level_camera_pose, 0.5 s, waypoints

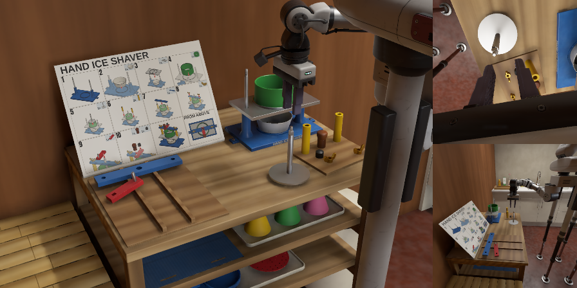R 172 549 1208, 0 100 1, -46 -1 89, 30. Camera 740, -1 47 88, 100 2 0
R543637552500600501454499589030

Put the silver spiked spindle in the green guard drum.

R543638548499600501454499589030
